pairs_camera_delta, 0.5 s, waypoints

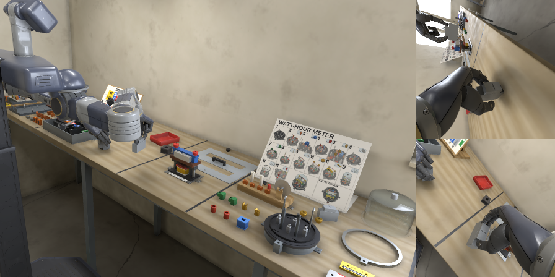R -302 -1 1370, -8 94 34, 32 -29 90, 39, tips 15 17 125, 23 71 125, 6 70 125, -11 43 56, -22 42 51. L -539 16 1614, 30 65 70, -76 -28 59, 42, tips 15 -18 124, 23 -76 126, 6 -75 125, -10 -40 66, -22 -39 60. Base. Camera 658, 9 -94 -34

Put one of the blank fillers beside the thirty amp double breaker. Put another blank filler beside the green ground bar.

R: position x=+0 y=+0 z=+0 grip=-15 thumb thumb_x=+2 thumb_y=+22 thumb_z=-5 index index_x=-1 index_y=-11 index_z=-2 middle middle_x=+0 middle_y=-11 middle_z=-4 ring ring_x=+0 ring_y=+0 ring_z=+0 little little_x=+1 little_y=-1 little_z=+1 | L: position x=+0 y=+0 z=+0 rotation rx=+0.0 ry=+0.0 rz=+0.1 grip=-12 thumb thumb_x=+0 thumb_y=-6 thumb_z=+0 index index_x=+0 index_y=+7 index_z=+0 middle middle_x=+0 middle_y=+6 middle_z=+0 ring ring_x=+0 ring_y=+0 ring_z=+0 little little_x=+0 little_y=+0 little_z=+0 | base forward=+0 left=+0 turn_left=+0.0
